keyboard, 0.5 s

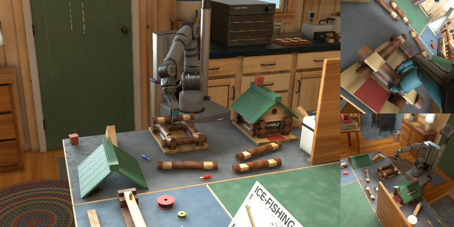R 17 690 1761, -7 97 23, 29 24 -93, 28, tips 13 18 104, 18 59 105, 3 59 105. Base. Camera 1573, 0 35 94, 100 0 0

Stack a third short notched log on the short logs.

> f8 w1 x15
